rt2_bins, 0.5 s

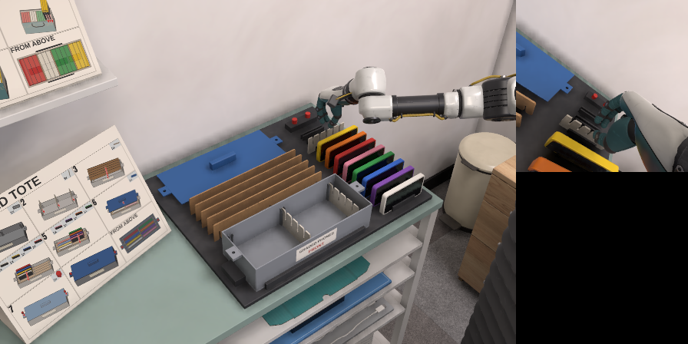R 416 -640 102, 5 -8 -100, 52 -85 10, 10, tips 15 34 124, 23 59 125, 6 59 125, -10 40 66, -21 39 60. Base. Camera 692 678 1106, -4 -74 -67, -100 7 -1

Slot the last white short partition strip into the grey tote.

0 128 127 124 127 129 128 228 128 128 128 128 128 128 128 128 128 128 128 128 128 128 128 128 128 128
